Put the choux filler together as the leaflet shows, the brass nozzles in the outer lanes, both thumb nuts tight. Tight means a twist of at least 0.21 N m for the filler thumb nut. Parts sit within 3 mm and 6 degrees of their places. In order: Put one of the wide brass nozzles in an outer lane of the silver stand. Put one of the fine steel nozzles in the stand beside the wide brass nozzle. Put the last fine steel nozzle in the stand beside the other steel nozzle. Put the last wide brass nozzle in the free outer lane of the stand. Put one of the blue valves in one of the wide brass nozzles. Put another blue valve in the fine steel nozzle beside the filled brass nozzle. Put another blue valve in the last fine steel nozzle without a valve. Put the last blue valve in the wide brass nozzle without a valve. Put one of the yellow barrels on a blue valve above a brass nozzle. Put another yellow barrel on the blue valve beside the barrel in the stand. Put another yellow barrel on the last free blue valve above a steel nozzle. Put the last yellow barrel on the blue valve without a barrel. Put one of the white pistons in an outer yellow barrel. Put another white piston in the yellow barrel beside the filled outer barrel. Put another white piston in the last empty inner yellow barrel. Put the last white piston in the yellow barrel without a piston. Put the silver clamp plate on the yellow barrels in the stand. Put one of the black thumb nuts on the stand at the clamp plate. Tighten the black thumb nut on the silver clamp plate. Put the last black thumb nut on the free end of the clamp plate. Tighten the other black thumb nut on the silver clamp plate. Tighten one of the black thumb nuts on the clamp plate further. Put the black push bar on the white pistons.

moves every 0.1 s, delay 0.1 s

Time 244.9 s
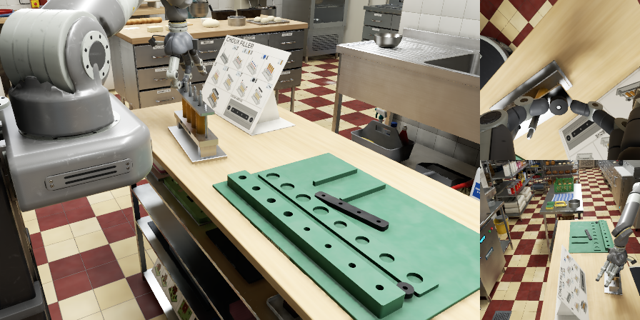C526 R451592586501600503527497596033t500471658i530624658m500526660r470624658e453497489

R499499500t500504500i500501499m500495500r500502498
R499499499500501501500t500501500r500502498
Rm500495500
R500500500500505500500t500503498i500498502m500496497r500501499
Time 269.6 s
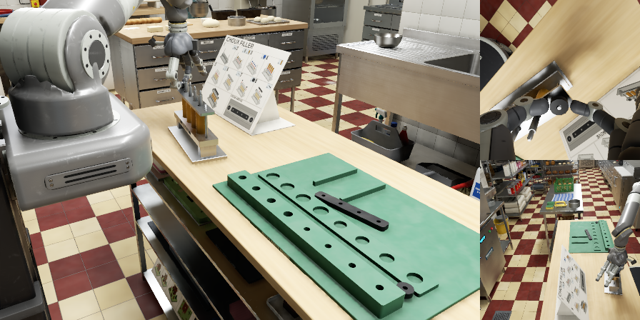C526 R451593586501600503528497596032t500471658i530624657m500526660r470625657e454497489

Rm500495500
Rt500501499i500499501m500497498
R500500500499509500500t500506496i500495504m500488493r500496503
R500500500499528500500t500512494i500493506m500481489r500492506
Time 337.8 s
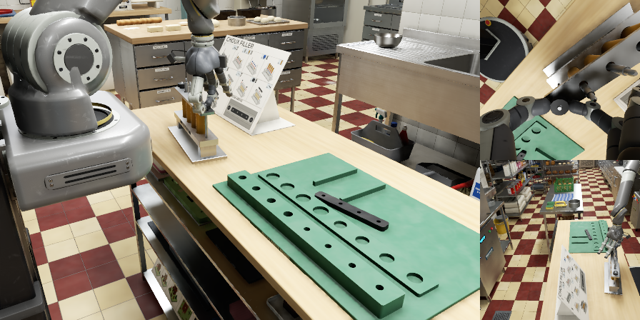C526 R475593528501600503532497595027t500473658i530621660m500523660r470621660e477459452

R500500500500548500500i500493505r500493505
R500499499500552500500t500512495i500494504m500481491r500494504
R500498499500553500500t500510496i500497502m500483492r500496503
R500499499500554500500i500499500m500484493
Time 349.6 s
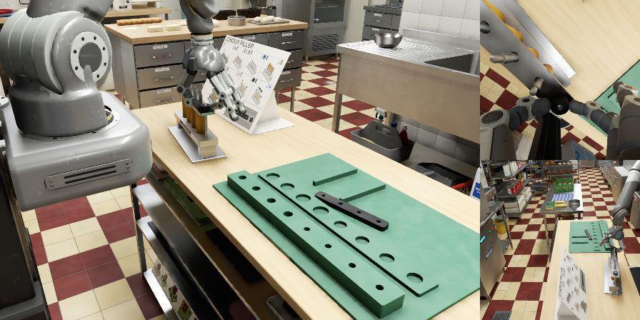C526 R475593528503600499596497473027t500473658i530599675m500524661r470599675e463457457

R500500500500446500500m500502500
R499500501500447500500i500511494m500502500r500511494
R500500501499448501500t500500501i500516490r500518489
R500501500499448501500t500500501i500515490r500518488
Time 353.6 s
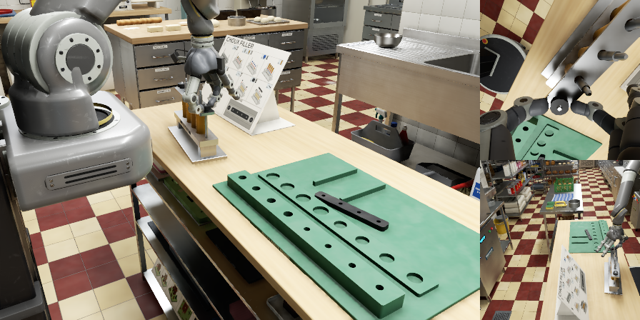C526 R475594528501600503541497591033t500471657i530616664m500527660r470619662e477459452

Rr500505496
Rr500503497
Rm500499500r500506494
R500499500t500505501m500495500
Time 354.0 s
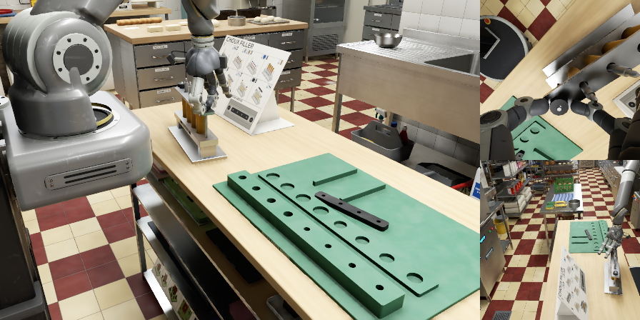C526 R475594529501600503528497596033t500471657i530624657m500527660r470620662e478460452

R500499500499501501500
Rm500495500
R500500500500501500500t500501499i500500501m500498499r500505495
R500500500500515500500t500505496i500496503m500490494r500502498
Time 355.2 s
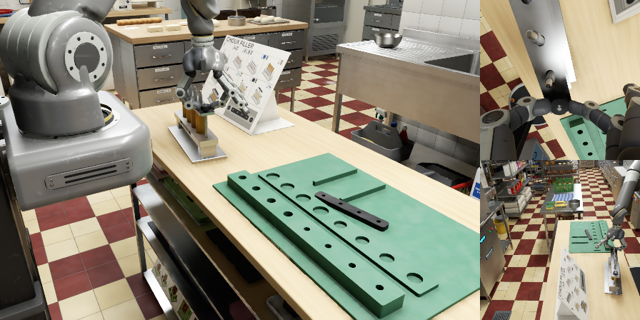C526 R475594528502600500600498498023t500475658i530610668m500521659r470608670e466457457

R500499500500531499500t500506497i500492505r500496502
Ri500492504m500491496
Rt500505497i500495502m500492496r500497501
Rt500505498i500497501r500497501
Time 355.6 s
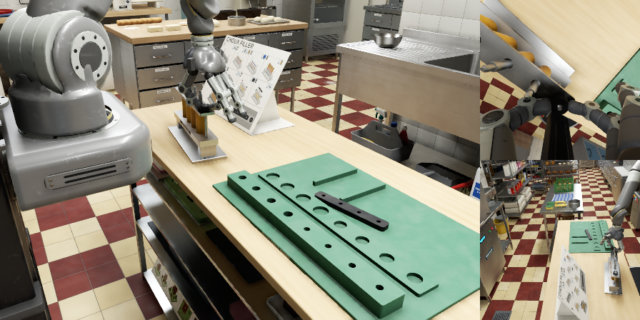C526 R475594528502600498588498452023t500475658i530600674m500521660r470602673e461457458

R500499500500500500500t500503498i500498501m500494497
R500500500500501500500t500501499i500501500m500498499r500501500
R500500500500497500500t500499500m500501500
R500500500500477501500t500498500m500502500
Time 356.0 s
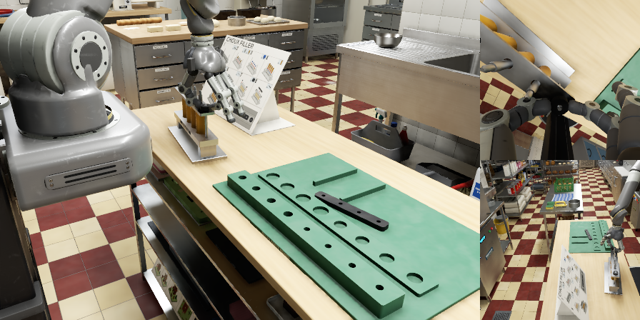C526 R475594528502600498588497452025t500474658i530598675m500522660r470600674e461457458

R500500500500455501500t500497500m500503500
R500500500500446500500t500496500m500503500
R500500500500445500500e520503492
R500500500500446501500t500499500i500506497r500506497
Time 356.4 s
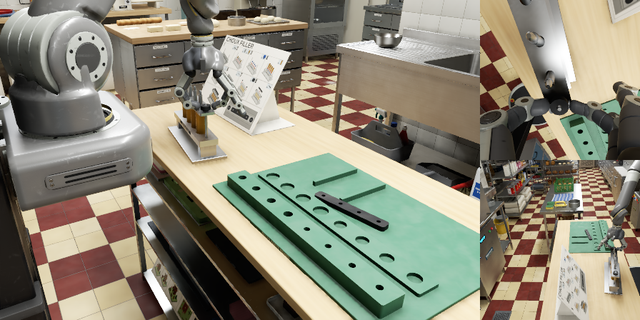C526 R475593528502600500598498518031t500471658i530598675m500526660r470601674e466457457

R501500500500450501500i500515491r500513491
R500500500500468500500i500520487r500517488
R499500500500489500500i500518487r500514489
Ri500512490r500512491
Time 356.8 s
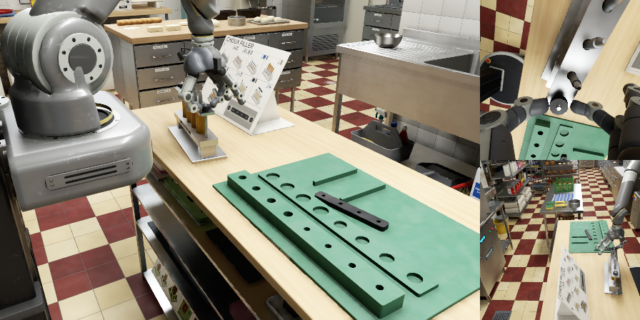C526 R475593529502600501570498571033t500471657i530614665m500527660r470615665e473459454

Ri500507494r500507494
Rt500503501i500505496m500496500r500505496
Rt500505501m500495500r500501499
R500500499501501500500t500505500m500495500
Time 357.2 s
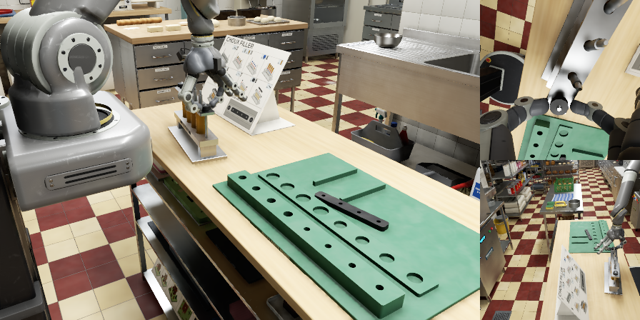C526 R475594529501600501570498571030t500472658i530625657m500525660r470622659e473459454

Rt500501500m500495500
R501500500500501500500t500501499i500499501m500496498
R501500500500506500500t500506496i500496503m500487493r500497503
R500500499500513500500t500513493i500493506m500479488r500493506
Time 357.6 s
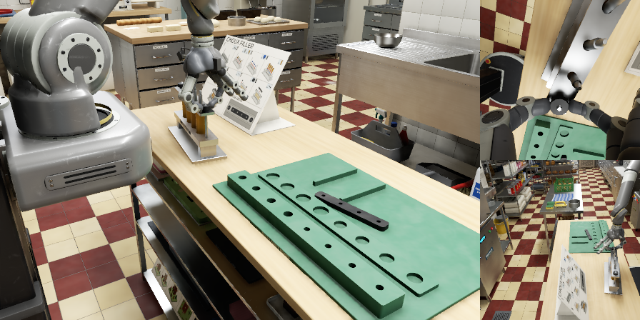C526 R475594529501600502572498569025t500474658i530625657m500522660r470624657e473458454

R500500499500516500500t500515492i500492506m500477486r500493506
R500499499500517500500t500515493i500492506m500476487r500492506
R500499499500517500500t500515493i500492506m500476487r500492506
R500499499500517500500i500492505r500492506
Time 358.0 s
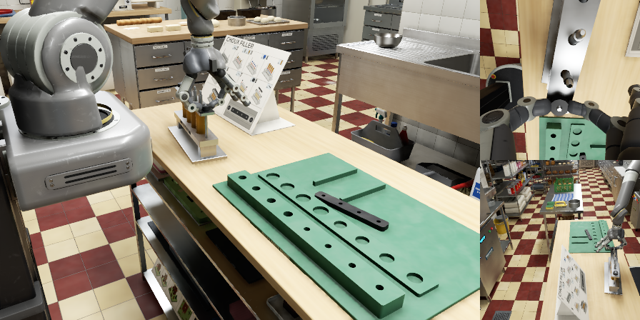C526 R475594528502600501587498550022t500475657i530615664m500521659r470616664e471458454

R500499499500518500500i500492505r500492505
R500499499500517500500i500492505r500492505
R500499499500517500500i500492505r500494504
R500499499500517500500i500492505r500493504
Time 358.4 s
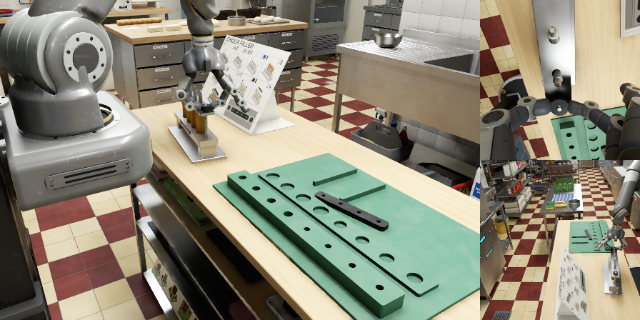C526 R475594528502600501597498525022t500475657i530606671m500521659r470606671e468457455

R500499499500517500500i500492504r500495503
R500499499500516500500i500494503r500498501
R500499499500511499500i500496502r500498501
Ri500497501
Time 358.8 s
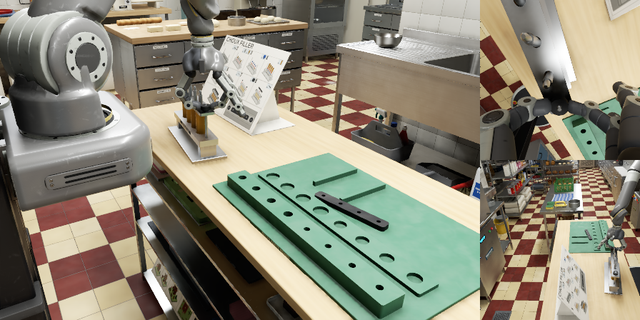C526 R475594528502600500600498501022t500475657i530597675m500521659r470601674e466457456

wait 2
Rt500508496m500486493
R500499499500501500500t500501500i500501500m500498500
Rt500499500m500501500
R500499500500496500500t500497500m500502500
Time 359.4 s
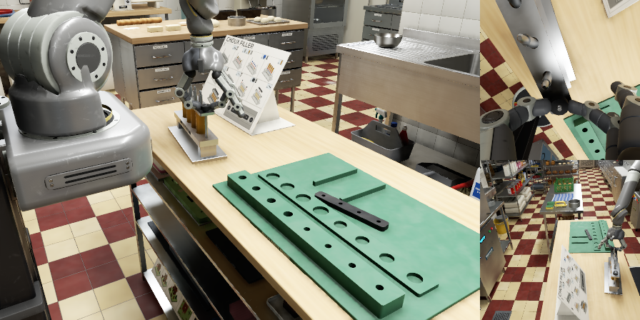C526 R475594528503600500600497499024t500474658i530595676m500522660r470600674e465457457

R500500500500478500500t500496500m500503499e511502496
R501500500500458500500
R501500500500450501500t500498499m500502499
R500500500500453501500i500502499m500502500r500502499
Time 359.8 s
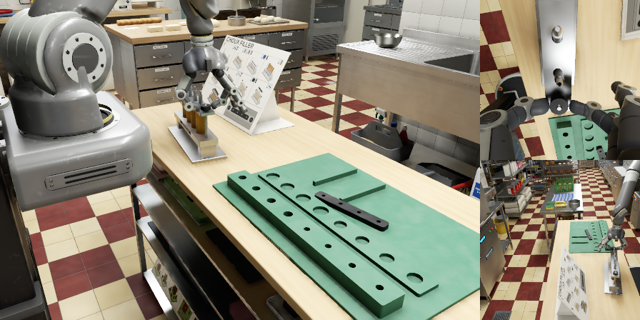C526 R476594528503600501591497542031t500471658i530596676m500525659r470600674e469457455

R500500500500471500500t500501500i500510495r500508495
Rt500500501i500517490r500515491
Ri500521487r500515490
Ri500516489r500513490
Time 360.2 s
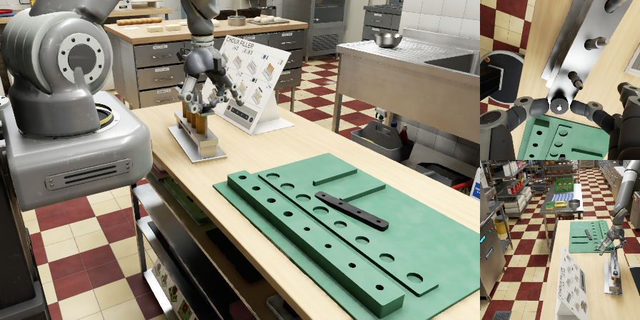C526 R475594528502600502570497572032t500471658i530608670m500526659r470611668e473458454

Rt500505500i500513489m500497500r500511491
Rm500496501
R499500501501500500500t500505500m500496501
Rt500499500m500495500
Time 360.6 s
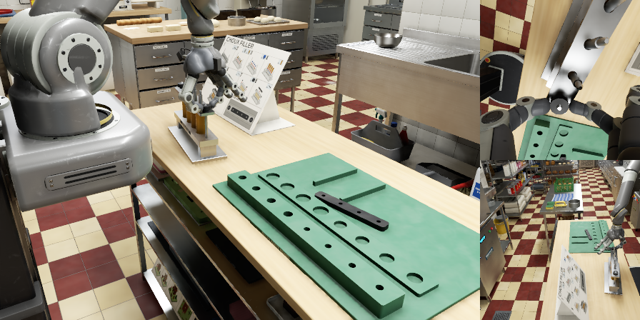C526 R475594528502600502570497571027t500474658i530619662m500524660r470621660e473458454

R500500500500502500500t500501499m500496498r500502498
R500500500500508500500t500507496i500502498m500487493r500498501
R500500500500513500500t500514493i500499501m500479488r500495505
R500500500500516500500t500515492i500495504m500477487r500492506
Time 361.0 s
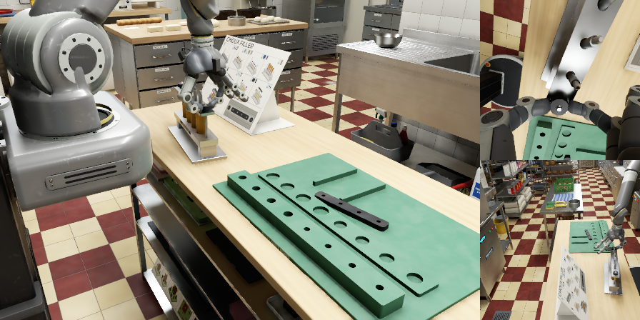C526 R475594529502600502576497565024t500474657i530618663m500521659r470620661e473458454

R500499500500517500500t500516493i500494504m500476487r500493505
R500499500500517500500i500493505r500492506
R500499500500517500500i500494504r500492505
R500499500500517500500i500492505r500492505
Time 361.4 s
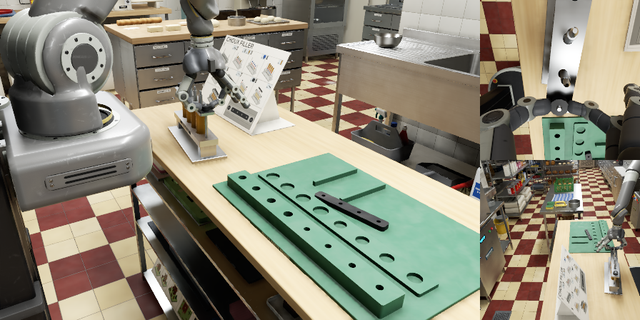C526 R475594528502600502590497544022t500475657i530611668m500520659r470611668e470458455

R500499500500518500500
R500499500500518500500i500495503r500494503
R500499500500517500500t500515492i500495502r500494503
R500499500500517500500
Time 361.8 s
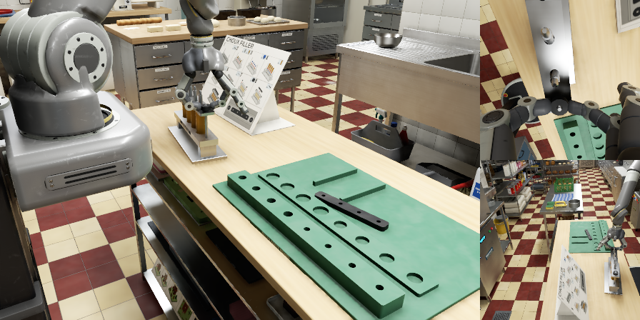C526 R475594528502600501598497518022t500476657i530604672m500521659r470603673e467457456

R500499500500517500500i500496502r500494503
R500499500500511500500i500495502
Ri500494503r500496502
hold
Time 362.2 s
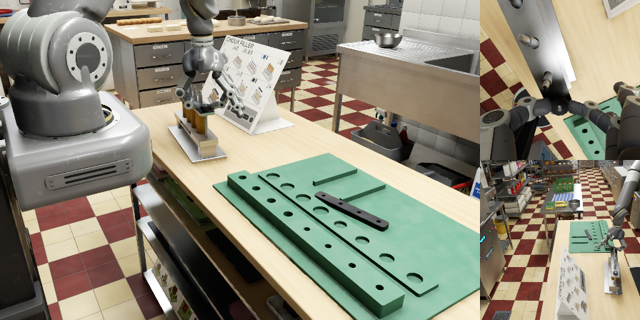C526 R475594528502600501600498500022t500476657i530598675m500521659r470597676e465457456

hold
Rt500508496i500500499m500487494
R500499500500502500500t500499500i500502499m500499500r500501500
R500499500500501500500t500498500m500501500
R500500500500496500500t500497500m500502500
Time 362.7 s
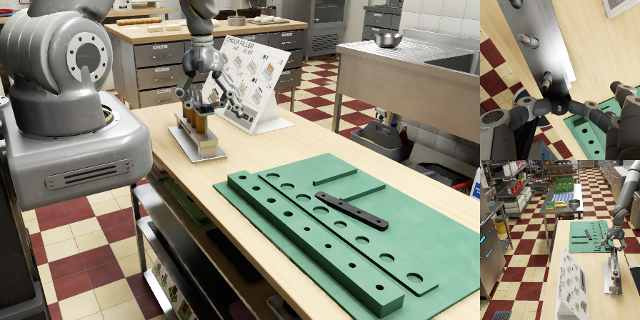C526 R475594528502600501600498499023t500475658i530595676m500521660r470596676e465457456

R500500499500478500500t500497500m500503500e511502496
R500500499500459500500t500497500m500503499
R501500500500451500500t500498500
R500500500500453500500t500499500i500503498m500502500r500503498
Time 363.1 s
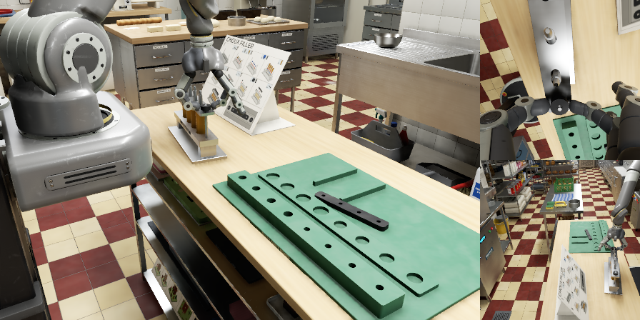C526 R475594528502600502594497533030t500472658i530597675m500525660r470597676e469457455

R499500500500471500500i500510495r500510494
R500500500500491500500i500517490r500515491
Ri500516490r500516490
Ri500516489r500516489
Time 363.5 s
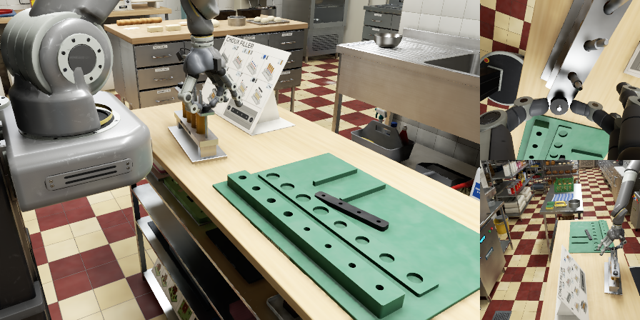C526 R475594529502600503570497572033t500471657i530606671m500526660r470605671e473458453

Rt500505500i500513490m500496500r500514489
R500500499499500500500m500495500
Rm500495500
Rt500499500m500495500
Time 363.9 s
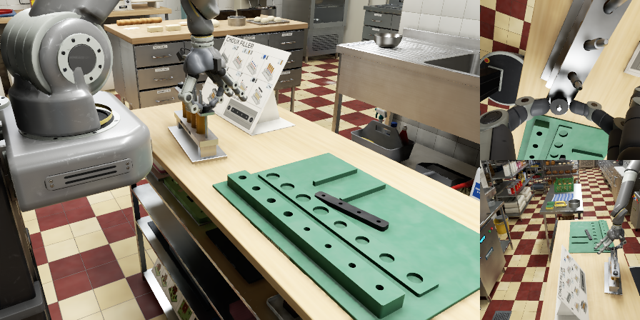C526 R475594528502600502570497571028t500473658i530622659m500524660r470623659e473458454

R500500500500502500500t500501499m500495498r500499500
R500500500500508500500t500508496i500499500m500486493r500494505
R500500500500514500500t500514493i500496503m500479487r500493506
R500500500500516500500t500515493i500493505m500477487r500492506
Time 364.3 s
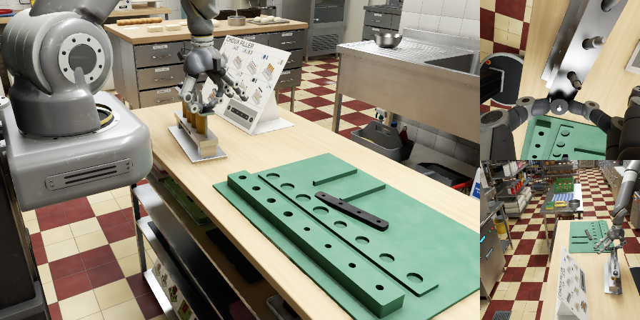C526 R475594528502600501574498567024t500474657i530620661m500521660r470622659e473458454

R500499499500517500500t500516493i500495504m500476487r500492506
R500499499500518500500t500515493i500497502r500492506
R500499500500519500500i500499501r500492505
R500499500500519500500r500492505
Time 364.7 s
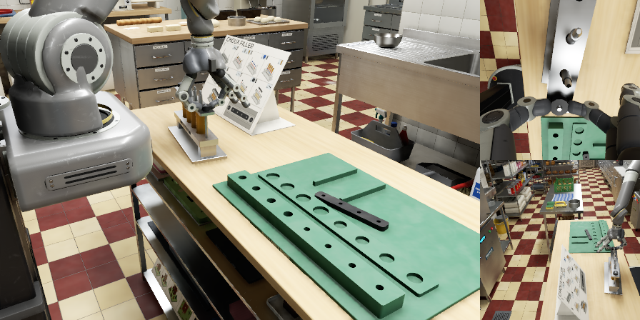C526 R475594528502600501589498546022t500475657i530610669m500521659r470613666e470458455

R500500500500517500500i500497502r500492505
R500500500500510500500i500498501r500492505
R500499499500504500500r500492504
Ri500499501r500493503
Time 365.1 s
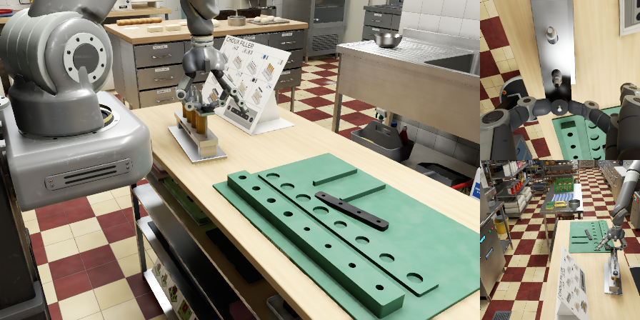C526 R475594528502600501597498526022t500475657i530607671m500521659r470603672e468458456

Ri500496502r500495502
hold
Ri500499501r500498501
Ri500497501
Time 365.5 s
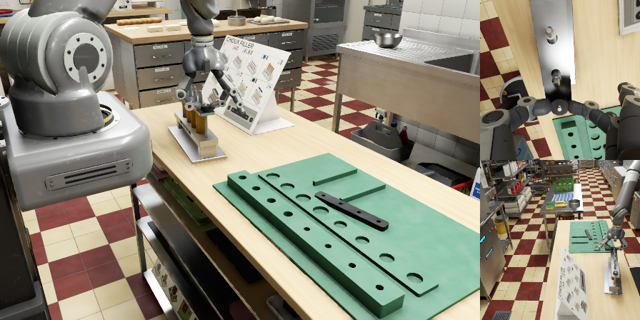C526 R475594528502600501597498525022t500475657i530604673m500521659r470596675e468457456

R501499499
Ri500502498
hold
hold
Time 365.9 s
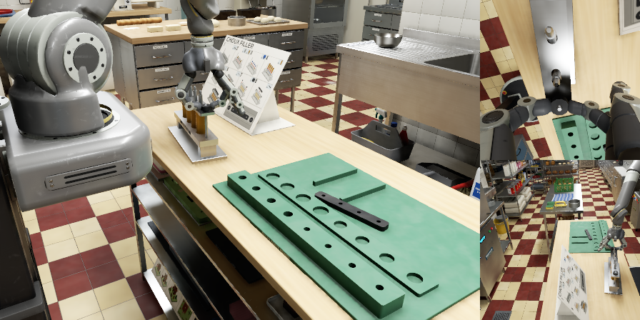C526 R475594528502600500597498525022t500475657i530597677m500521659r470595676e468457456

Rt500508496i500503498m500487494
R500499499500502500500t500501500i500497502m500499500
Rt500498500m500501500
R500500499500498500500t500497500m500502500
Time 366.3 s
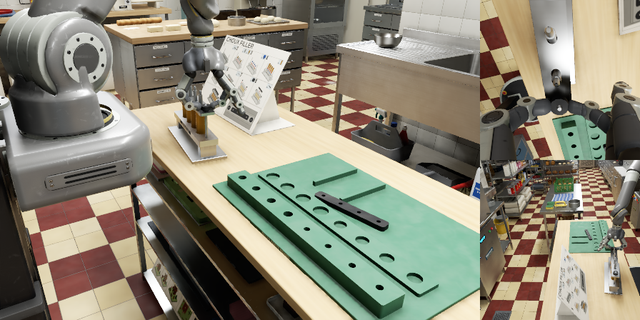C526 R475594528502600500597498525024t500475657i530598676m500522660r470595676e468457456

R500500500500485500500t500496500m500503499
R500500500500471500500i500502499r500502499e513502496
R500500500500466500500i500508495m500503500r500508496
R500500500500468500500t500499500i500514491r500519490
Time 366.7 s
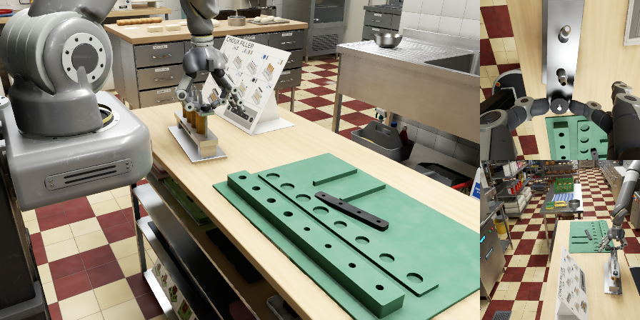C526 R475594528502600501588498547030t500471657i530598677m500525659r470595676e470458455

R499499501500480500500i500518488r500520488
Ri500515490r500516489
R500500500i500517487r500510492
Ri500510492r500508493
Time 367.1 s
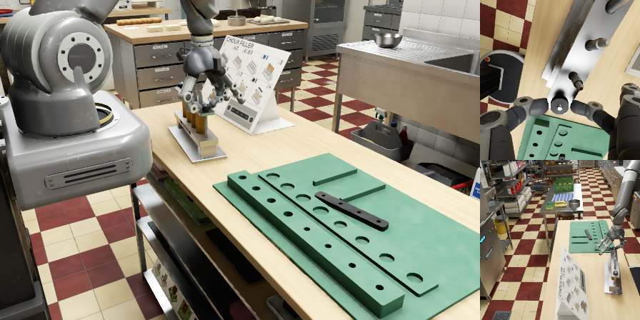C526 R475593528502600501569498572033t500470657i530613667m500526660r470615665e473458454

Ri500508493r500506495
hold
hold
R500500501i500503497
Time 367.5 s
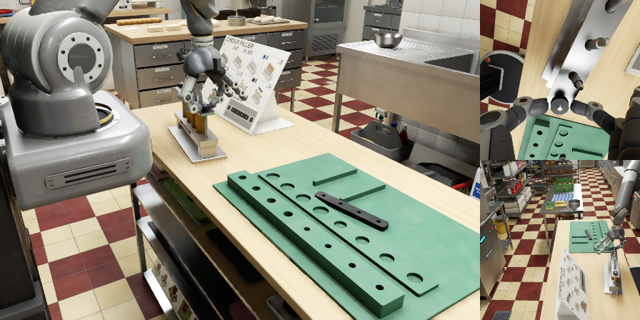C526 R475594528502600501570498571033t500470657i530622659m500527660r470624657e473458454

hold
R500500500
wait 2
Rt500505500i500503497m500495500
R500500499501500501500
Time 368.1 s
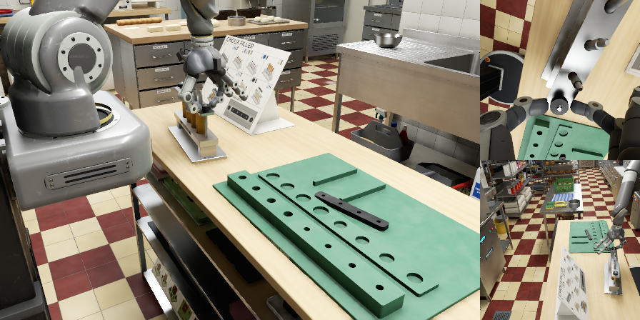C526 R475594528502600501570498571033t500470657i530622659m500526660r470624657e473458454

hold
R501500499500502500500t500499500i500503497m500499500
R501500500500507500500t500504498i500501499m500491496r500497503
R500500500500513500500t500510495i500498502m500481490r500493506
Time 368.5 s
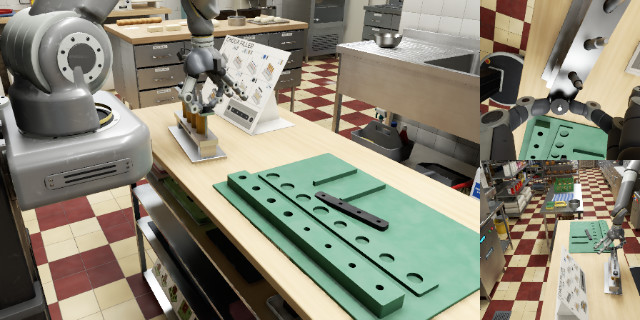C526 R475594528501600502572497569028t500473658i530621660m500524660r470624657e474458453

R500500499500516500500t500515492i500494504m500476486r500493506
R500499499500517500500t500514493i500492506r500492506
R500499500500517500500t500515493i500492506m500477487r500492506
R499499500500517500500m500477488r500492506
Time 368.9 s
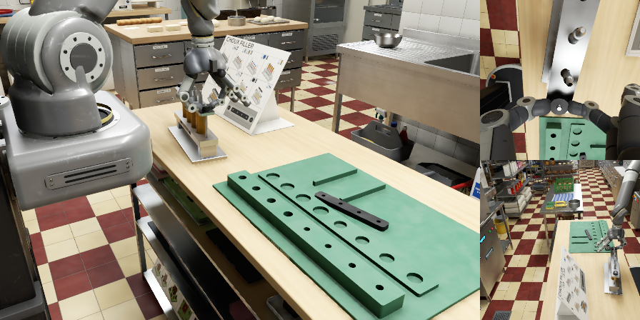C526 R475594528502600502587498550022t500475657i530611668m500520658r470616664e471458454

R500499500500517500500i500499500r500492505
R500499500500517500500r500492505
R500499499500517500500i500501499r500493504
R500499500500518500500t500515493i500503498r500492504
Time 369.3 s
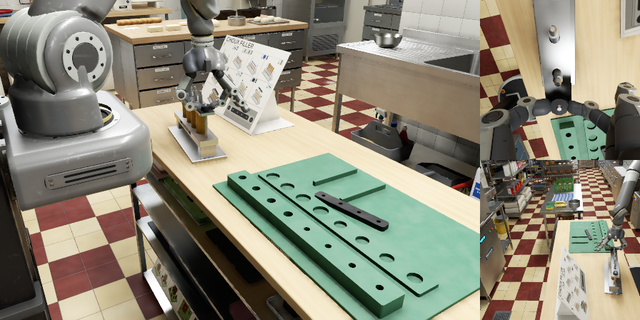C526 R475594528502600501597498526022t500475657i530604673m500521659r470606671e469457455

R500500499500518500500
R500499499500517500500r500494503
R500499499500511500500r500494503
hold
